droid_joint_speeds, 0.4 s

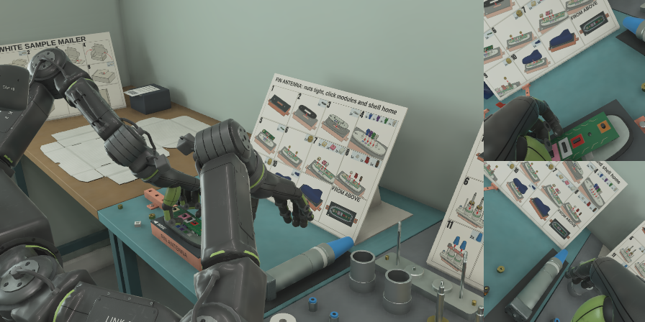R joints 109 72 -73 121 -90 88 -139, 410 -274 152, 0 1 -100, 98 18 1, 96, tips 15 -12 123, 21 106 124, 4 106 125, -13 107 122, -28 104 102. L joints 128 20 -111 121 80 -67 109, 411 -2 55, -2 -14 -99, -100 -4 3, 19, tips 17 -23 107, 17 -69 107, 6 -44 66, -10 -42 59, -22 -41 53. Torso joints 230. Base. Camera -93 -928 641, 53 75 -40, 80 -59 -6

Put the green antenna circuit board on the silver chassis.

[0.00, 0.00, 0.00, 0.00, 0.00, 0.00, 0.00, 0.00, 0.000, 0.000, 0.000, 0.000, 0.000, 0.000, 0.000, 0.000, 0.000, 0.000, 0.000, 0.000, 0.000, 0.000, 0.000, -0.04, -0.01, -0.03, 0.03, -0.07, 0.01, 0.06, 0.84, 0.000, 0.000, 0.000, 0.000, 0.000, 0.000, 0.000, 0.000, 0.000, 0.000, 0.000, 0.000, 0.000, 0.000, 0.000, 0.000, 0.000, 0.000, 0.000]
